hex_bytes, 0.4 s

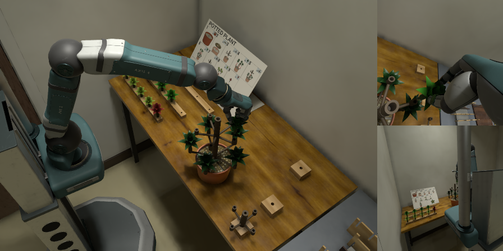R 154 850 721, 1 100 -4, 100 -1 8, 10, tips 16 30 124, 15 65 125, 6 45 63. Base. Camera 1976, 0 77 64, 100 0 0

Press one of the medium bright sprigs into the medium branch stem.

7F8802878800800800FFF800800800800800800800800800800800800
